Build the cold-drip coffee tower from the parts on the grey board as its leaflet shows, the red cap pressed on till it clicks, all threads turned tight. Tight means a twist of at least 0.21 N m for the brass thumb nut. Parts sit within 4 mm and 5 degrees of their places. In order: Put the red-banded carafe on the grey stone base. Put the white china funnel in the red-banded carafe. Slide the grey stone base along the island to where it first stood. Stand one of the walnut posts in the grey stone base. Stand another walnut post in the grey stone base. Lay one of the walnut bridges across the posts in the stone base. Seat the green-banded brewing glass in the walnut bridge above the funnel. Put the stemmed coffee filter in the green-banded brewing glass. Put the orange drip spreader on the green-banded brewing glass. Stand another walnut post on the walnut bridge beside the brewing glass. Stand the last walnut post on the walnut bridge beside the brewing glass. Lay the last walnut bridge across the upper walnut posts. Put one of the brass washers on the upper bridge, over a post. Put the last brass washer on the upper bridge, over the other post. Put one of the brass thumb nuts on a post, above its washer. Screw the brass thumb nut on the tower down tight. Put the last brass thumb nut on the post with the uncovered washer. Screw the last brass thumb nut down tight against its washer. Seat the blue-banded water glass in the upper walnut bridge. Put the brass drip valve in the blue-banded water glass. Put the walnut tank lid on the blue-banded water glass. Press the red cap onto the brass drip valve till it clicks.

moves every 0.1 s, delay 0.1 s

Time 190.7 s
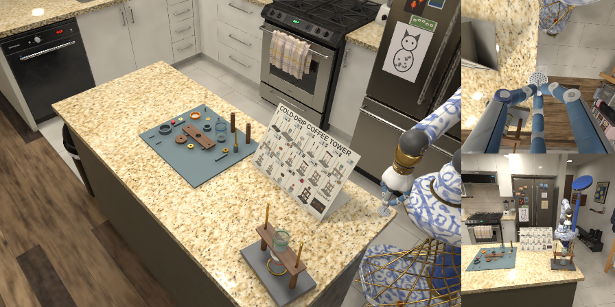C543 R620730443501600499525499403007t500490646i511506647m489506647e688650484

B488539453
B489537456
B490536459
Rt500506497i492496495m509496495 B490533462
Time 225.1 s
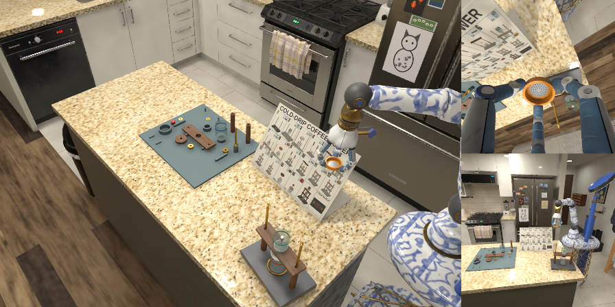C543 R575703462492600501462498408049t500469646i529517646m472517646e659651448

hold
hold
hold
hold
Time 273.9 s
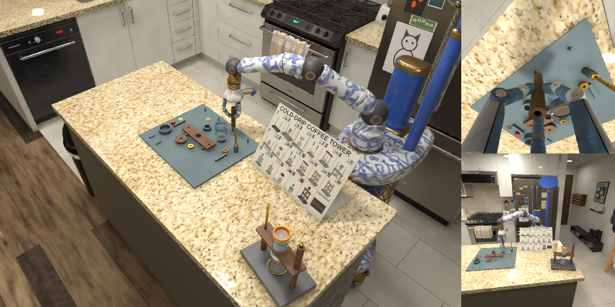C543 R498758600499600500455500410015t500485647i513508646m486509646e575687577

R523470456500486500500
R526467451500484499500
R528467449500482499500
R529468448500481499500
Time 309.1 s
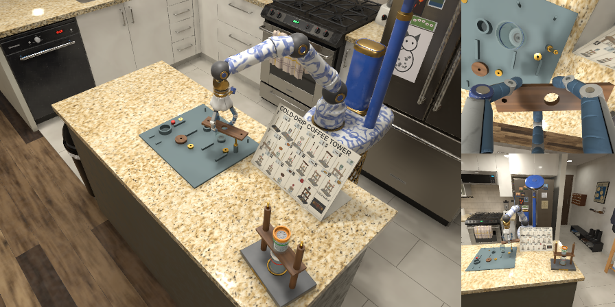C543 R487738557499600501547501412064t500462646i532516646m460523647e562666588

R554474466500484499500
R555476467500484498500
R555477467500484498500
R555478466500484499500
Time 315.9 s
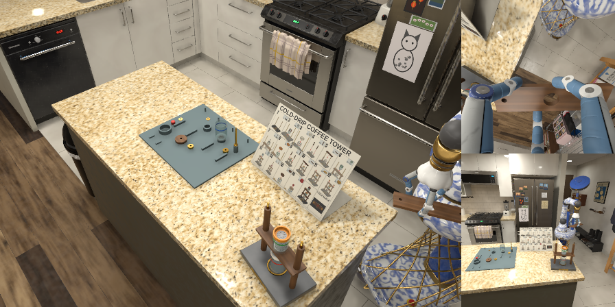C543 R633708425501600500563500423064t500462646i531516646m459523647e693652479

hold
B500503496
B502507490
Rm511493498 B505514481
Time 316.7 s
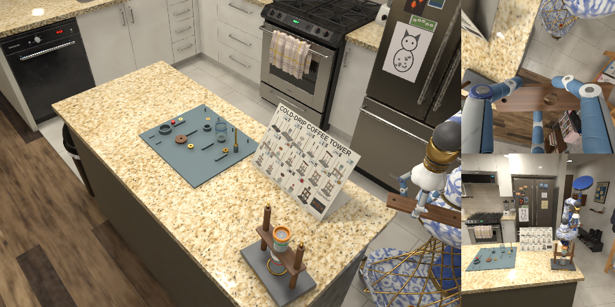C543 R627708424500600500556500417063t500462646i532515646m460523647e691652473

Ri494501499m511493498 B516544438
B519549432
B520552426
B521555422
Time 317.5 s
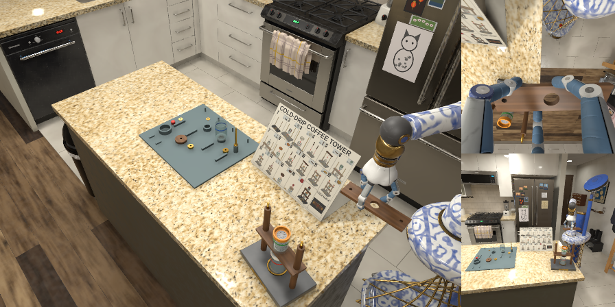C543 R594708430500600500518500402063t500462646i532516646m459523647e672652449

B523559417
B522557419
B521554423
B520551427
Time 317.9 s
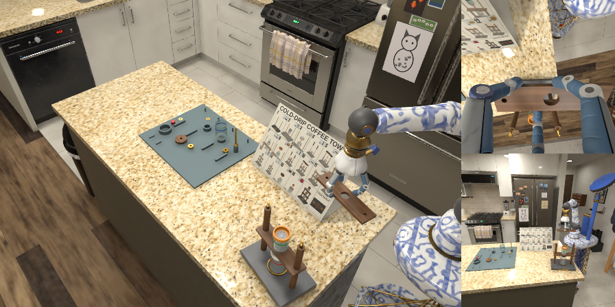C543 R577708440500600500494500400063t500462646i532516646m459523647e657652440

B518547433
B516543440
Ri493502499m510492498 B513538447
B511533455
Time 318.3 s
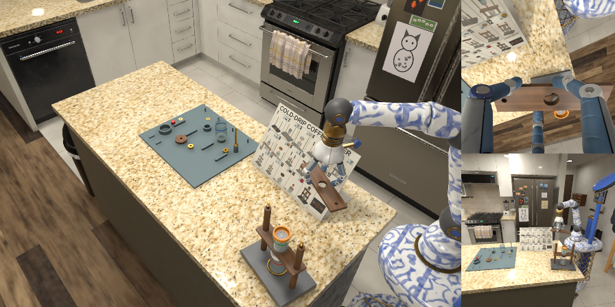C543 R566708450500600500476500403063t500462646i532516646m459523647e644652435

B509526464
Ri495499499m513495498 B507519473
B504513482
hold
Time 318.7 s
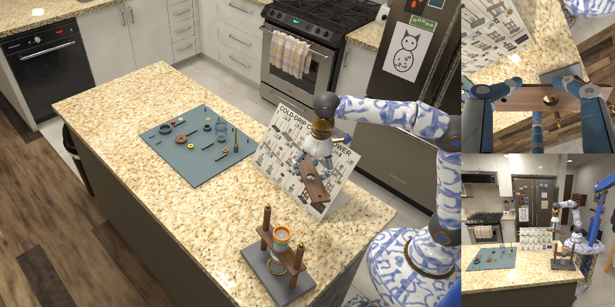C543 R559708457500600500465500406064t500462646i531517646m458522647e636652433

hold
hold
hold
Rm511493498
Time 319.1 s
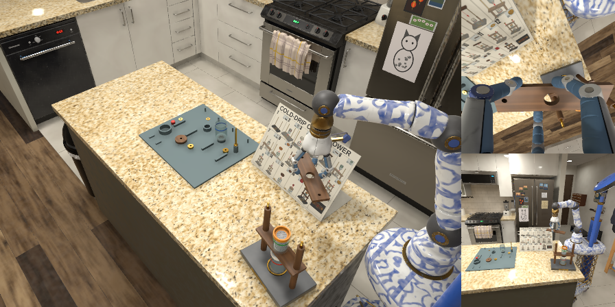C543 R559708459500600500463500407063t500462646i531515646m460523647e635652433

hold
hold
hold
R495500492500499500500
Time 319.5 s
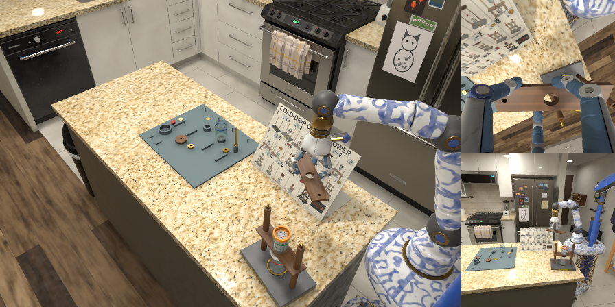C543 R559708459500600500463500407063t500462646i531515646m459523647e635652433

R489500483500497500500
R482500472500495500500
R477500464500492500500
R471501456500489500500
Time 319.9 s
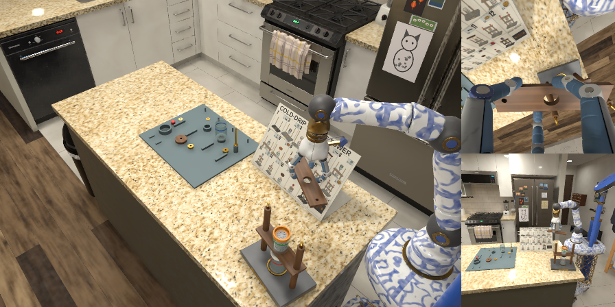C543 R555708454500600500465500406063t500462646i531515646m459523647e632653433

R468502452500487500500i494501499m511493498
R467502450499486501500
R467501450499486501500
R471501455500488501500
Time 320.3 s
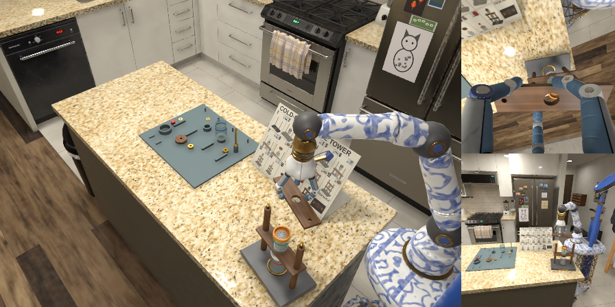C543 R543709436501600500481501402063t500462646i531515646m459523647e621657432

R475501462500491501500
R482501473499494501500
R488502482499496500500
R494502491
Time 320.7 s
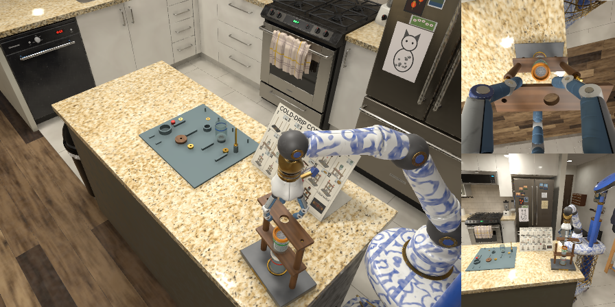C543 R530709417501600500497500400063t500462646i531516646m459523647e609663428

hold
R500499500
hold
hold
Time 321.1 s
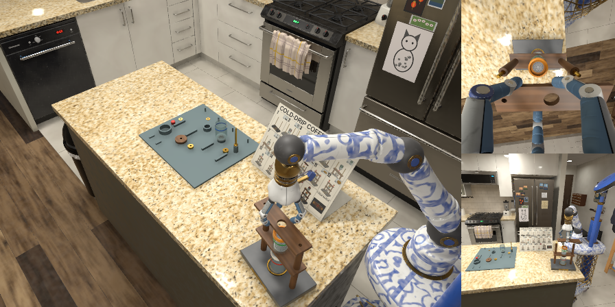C543 R529710415501600500499500400063t500462646i531516646m459523647e606665427

hold
hold
R503501507
R506503513
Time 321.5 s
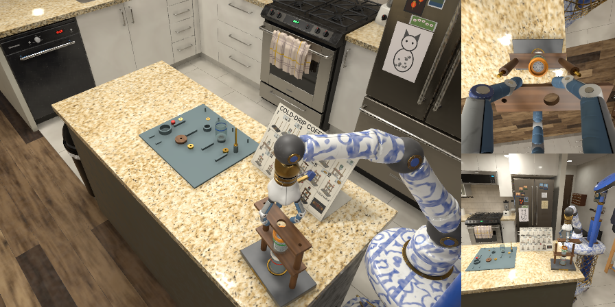C543 R528710415501600500499500400063t500462646i531516646m459523647e606665427

R508506517499500500500
R508508517i493502499m511492498
R506510513499500500500
R504510508
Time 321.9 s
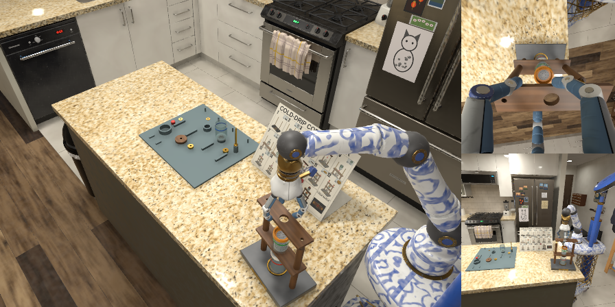C543 R532713422501600499499499400063t500462646i531516646m459522647e610663430

R502507503i495499499m512495498
R501502501
hold
hold
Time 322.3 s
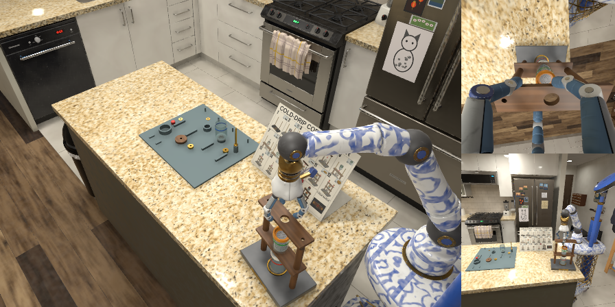C543 R532715423501600498499498400063t500462646i531515646m459523647e612662431

R500500500
R500502500
R500504500
R500505500500501500500
R500505500i494501499m511493499
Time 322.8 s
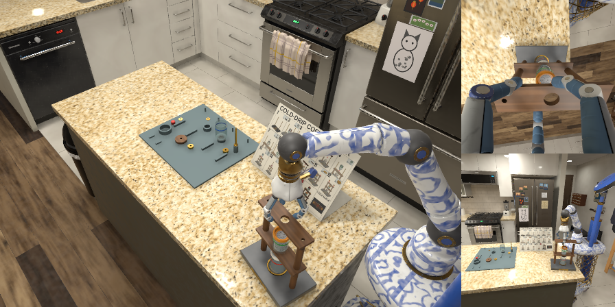C543 R532716423501600498499498400063t500462646i531515646m460523647e612662431

R500505500
R500504500
R500504500
R500505500
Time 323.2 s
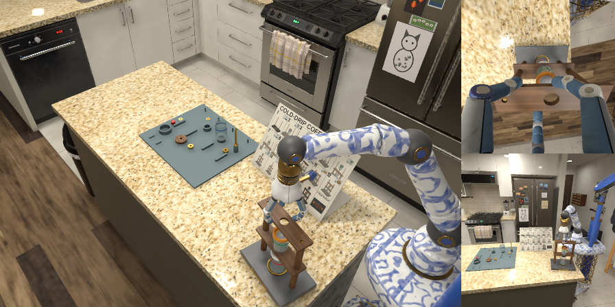C543 R532718423501600498498498400063t500462646i531515646m459523647e612662432

R500506500
R500505500
R500504500
R500505500
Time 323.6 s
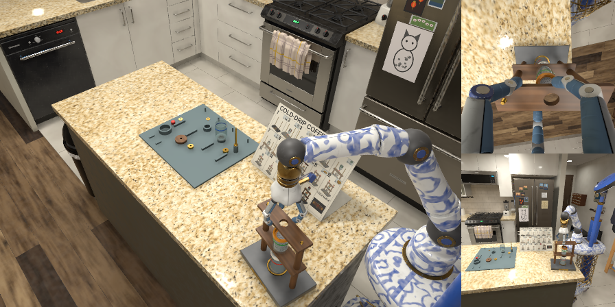C543 R532721423501600498498498400063t500462646i531515646m459523647e612662432

R500506500
R500499500i494502499m511492498
hold
hold
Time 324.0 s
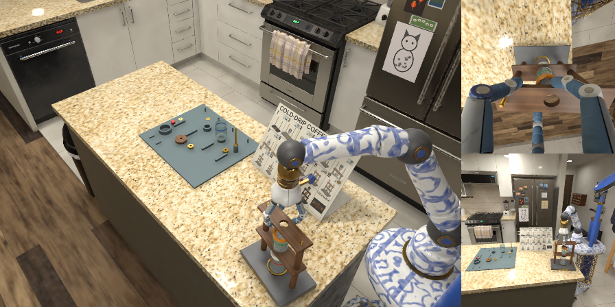C543 R532722423501600498498498400062t500463646i531515645m459523647e612662432

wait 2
R500500500
Ri495501499
Rt500499501i499503501m508494499
Rt500486504i508509504m497502503
Rt500469504i524518505m486509503
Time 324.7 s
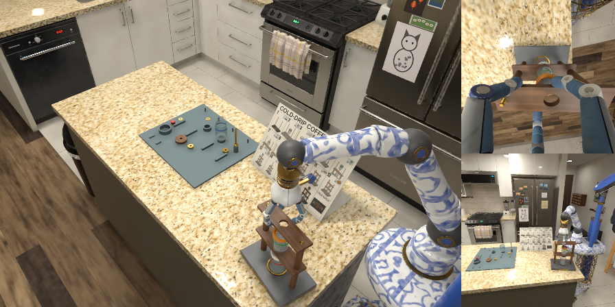C543 R532722423501600498498498400064t500462647i532515646m459522647e612662432

Rt500462500i536524500m473517500
Rt500471497i531518497m477514498
Rt500484497m483510497
Rt500492498i509504498m492505498
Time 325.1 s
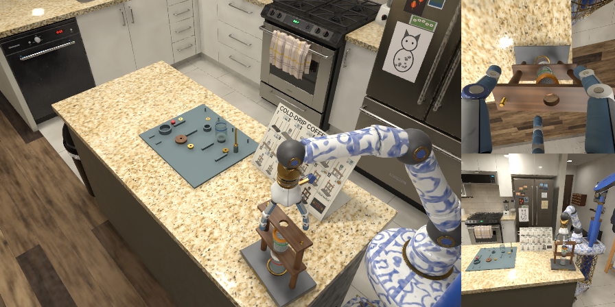C543 R532722423501600498498498400135t500423648i566538648m435537648e612662432

Ri504502499
Rt500497499
R500499500
R500495500t500501500
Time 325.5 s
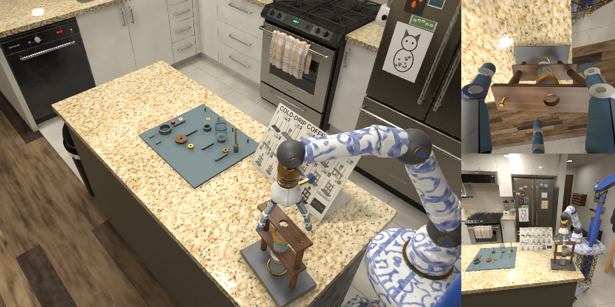C543 R532722423501600498498498400142t500417647i571541647m429541647e612662432

R500489500
R500485500t500501500
R500483500t500502500i498499500m502499500
R502486499t500508500i493496500m507496500
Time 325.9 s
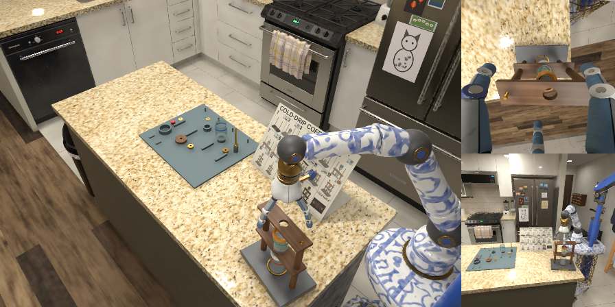C543 R532717423501600498498498400142t500418647i571541647m429541647e612662432

R505491497t500512500i490494500m510494500
R509496493t500511500i490495500m509495500
R513499490t500508499i491495499m508495499
R516500487t500506499i491495499m508495499
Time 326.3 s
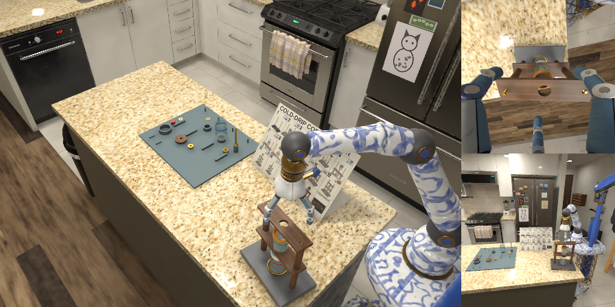C543 R535714421501600498498498400123t500431647i560535647m440535647e614661431

R517500486t500505500i490494500m509495499
R518500486t500506500i489494500m510495500
R518501486t500507500i489493500m511494500
R517501486t500508500i490494500m511494500
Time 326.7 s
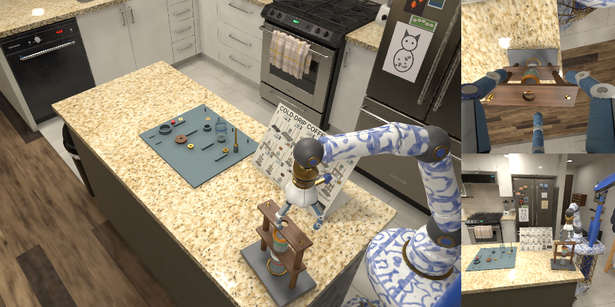C543 R542714415500600499498499400101t500438647i548528647m450529647e621656428

R516502487t500508500i491494499m510494499
R513503490t500508500i495498500m504497500
R509503493t500508500i496498499m504497499
R505502496t500508500
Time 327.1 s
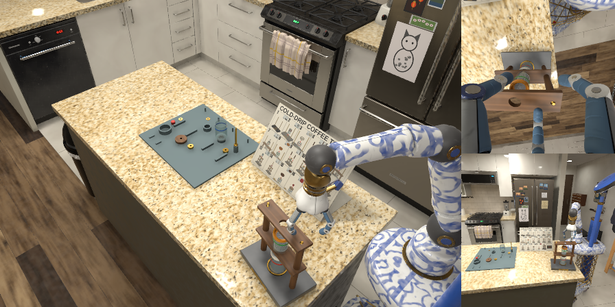C543 R548715410500600499498499400079t500448646i539523646m460523646e627653425

Rt500505500
Rt500505500
Rt500501500i497498500m503499500
Rt500505500i493496499m507496499
Rt500501500i499499500m501500500
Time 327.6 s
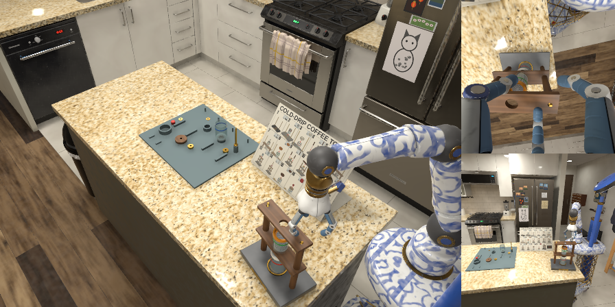C543 R548716410501600498498498400071t500455646i537522645m462521645e628653425

Rt500504499i497498499m504498499
Rt500500499i504502501m497502501
R500500500m497502500
R500502500
R500504500m498501500
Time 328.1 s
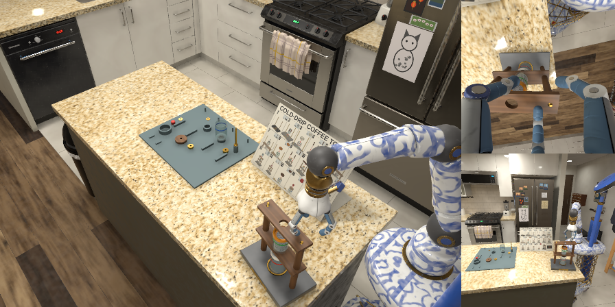C543 R548716409501600498498498400067t500457646i536521646m465520645e628653425

R500504500
R500504500
R500505500
R501505500
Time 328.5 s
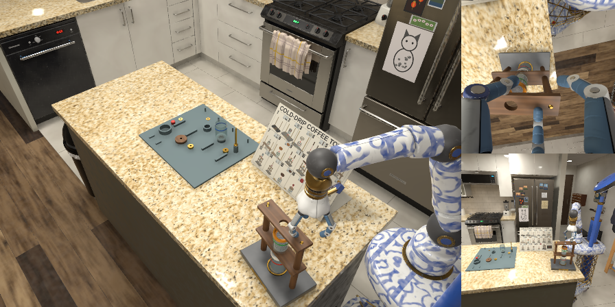C543 R548717409501600498498498400070t500457646i537521646m463521645e628653425

R500505500
R500504500
R500505500
R501505500
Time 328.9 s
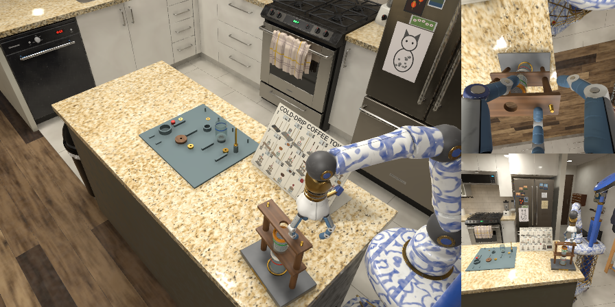C543 R548719409501600498498498400070t500457646i537521646m463521645e627653425

R500499500
R500499500
hold
hold
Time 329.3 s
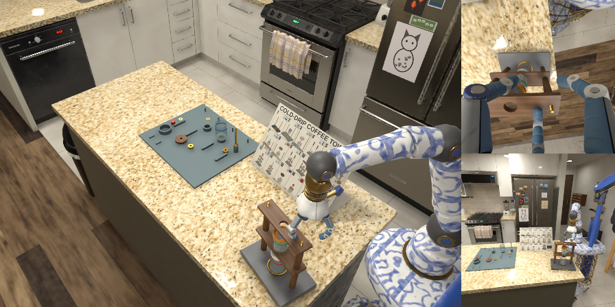C543 R548720409500600498498498400070t500457646i537521646m462521645e628653425

hold
hold
R500490501m501500500
R501481501t500503497i498499497m503499497
R502480505t500507492i493496490m508496490
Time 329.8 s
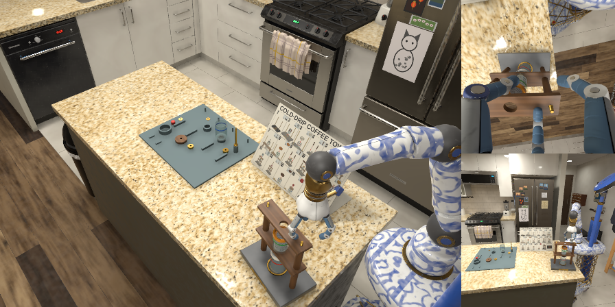C543 R548718409501600498498498400070t500457646i537521646m463521645e628653425

R505485511500501500500t500511489i490494487m510494488
R512488524500505500500t500511490i491495490m509494490
R520490536500509500500t500508494i492496495m507496495
R527491548500512499500i497499498m503499498
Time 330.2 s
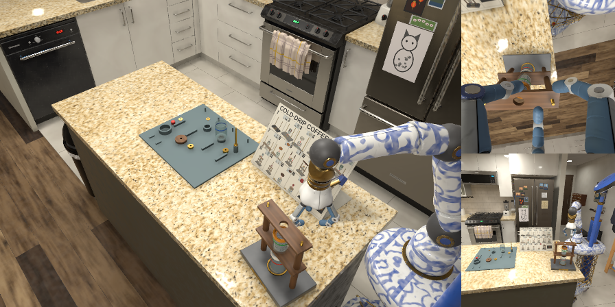C543 R550712413500600498497498400050t500466637i529516636m472516635e631652425

R532494555500514499500t500502499i497498499m503498499
R535496559500516499500t500502500i499499500m501500500
R537498559501517499500t500495504i495497499m504497499
R537500559501518499500t500494502i499499500m501499500
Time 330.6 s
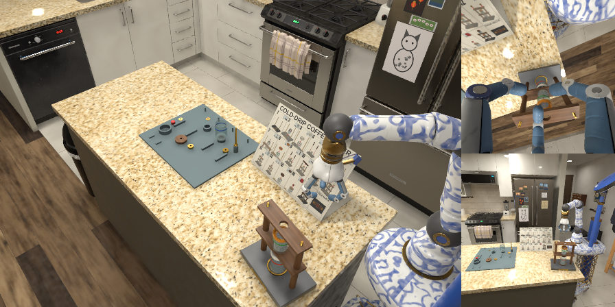C543 R564709436500600497476497403038t500472633i523514632m477514632e643649422

R537502557501519499500t500502499
R539504557501519499500
R540506556501520499500
R540509555501520498500
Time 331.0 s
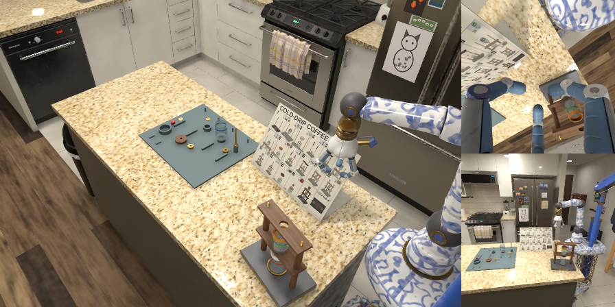C543 R578709457500600498454498411037t500470634i522512632m478512632e650648420

R541511555501521498500
R541512554501521499500
R542514552501521499500
R543516551501521499500
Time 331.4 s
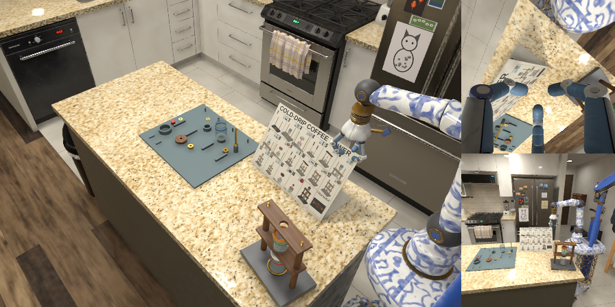C543 R595713479500600498430498428035t500474633i522513632m478512632e651648423

R543517551501522499500
R544519550501522499500
R544521549501521499500
R544522548502521499500
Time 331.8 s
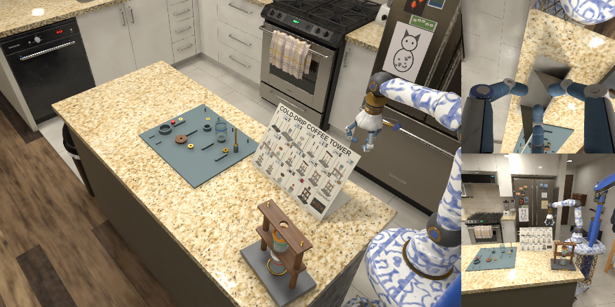C543 R615721503500600498410499457035t500474633i522513632m478512632e650649431

R544523547502521499500
R545525546501521499500
R546527545501520499500
R546528544501520499500
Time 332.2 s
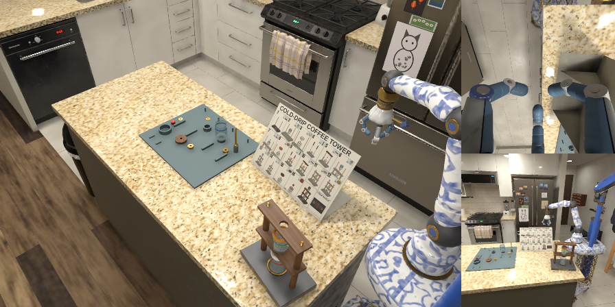C543 R634730522500600498401499486035t500474633i522513632m478512632e650653445

R546528543501520499500
R546529542501519499500
R547531542502518499500
R548531540502517500500
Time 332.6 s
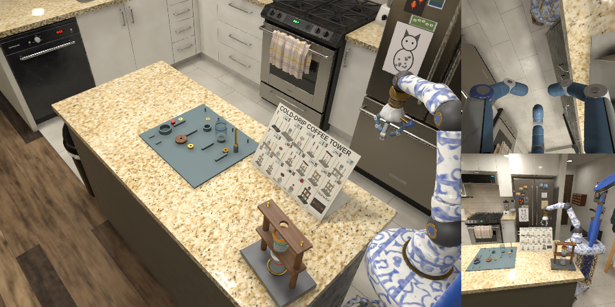C543 R654741539500600498401500514035t500474633i522513632m478512632e652661462

R549531539501516500500
R550531539501515499500
R550530538501514499500
R547527533502512500500
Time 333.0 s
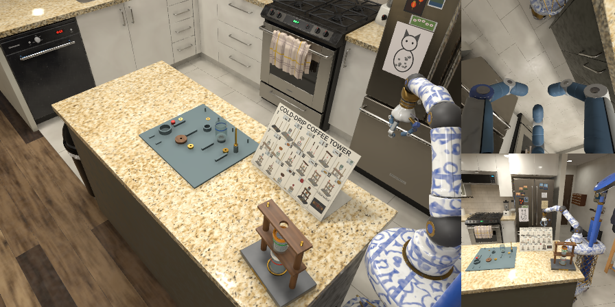C543 R674754555500600498407501536035t500474633i522513632m478513632e660675478

R543522528502509500500
R533516521501505500500
R523511515501502499500
R511505508
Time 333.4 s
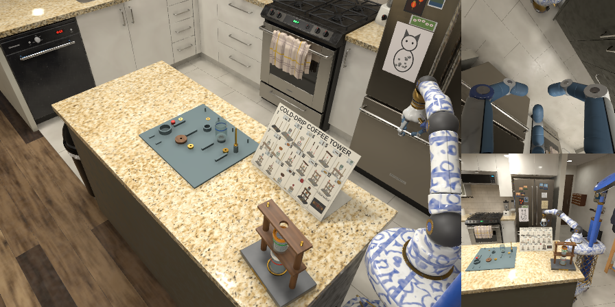C543 R691762566500600499412500548035t500474633i522513632m478512632e670693490

R503501503
R500500501501500500500
hold
hold
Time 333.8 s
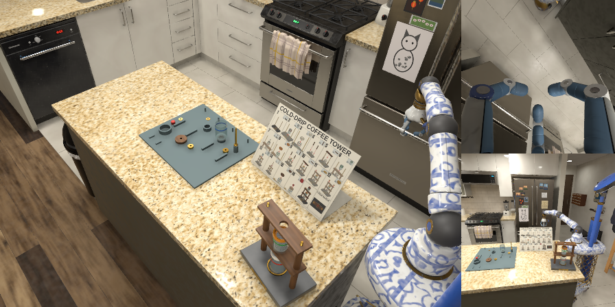C543 R695764569500600499413501549035t500474633i522513632m478513632e672696491

B499498503
B498493509
B497488517
B497484524
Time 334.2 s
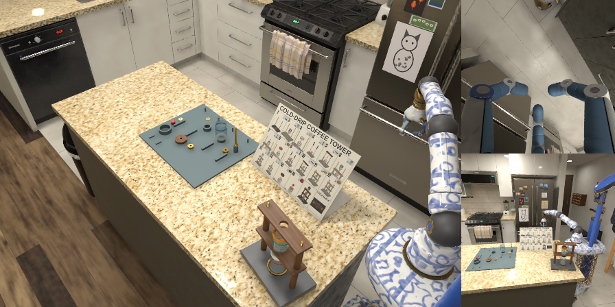C543 R695764569500600500412500548035t500474633i522513632m478513632e672696492

B496480530
B494475536
B493470542
B493466548
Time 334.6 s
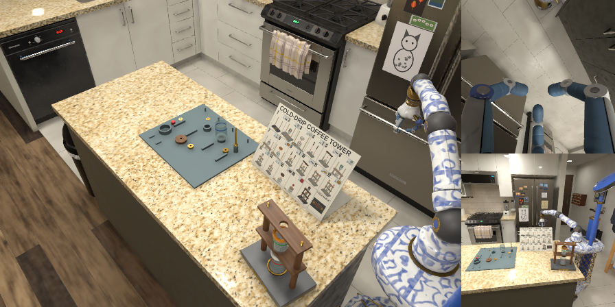C543 R688764575500600500408500540035t500474633i522513632m478513632e672696496

B492463553
B491460557
B491457561
B491454564
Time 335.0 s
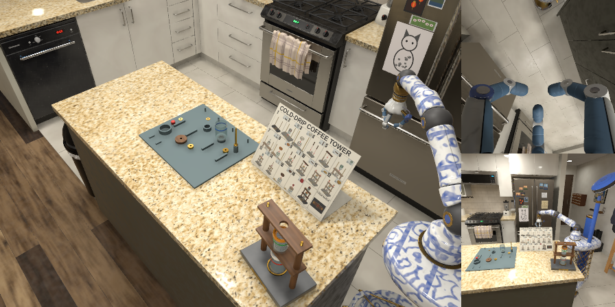C543 R676764584500600500403500526035t500474633i522513632m478513632e672696503

B491452567
B491452569
B491451570
B490450570
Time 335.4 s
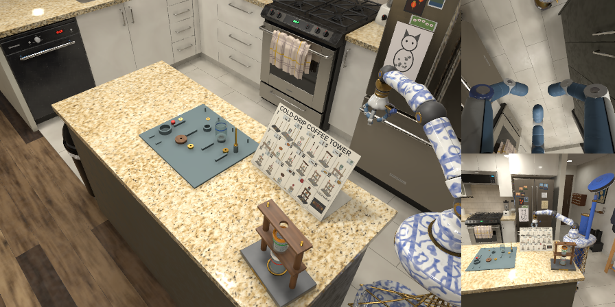C543 R659764593500600500400500507035t500474633i522513632m478513632e670696513

B490450570
B490451569
B491453567
B491455565
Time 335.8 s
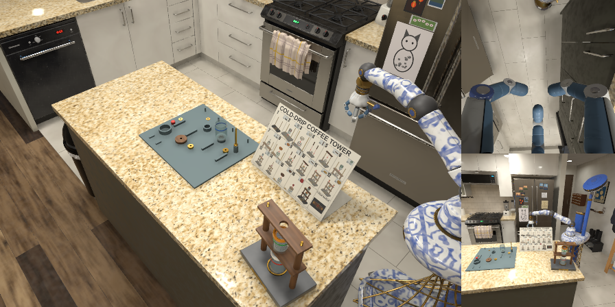C543 R639764598500600500401500487035t500474633i522513632m478513632e666696522

B491456562
B491459558
B492462554
B493466549
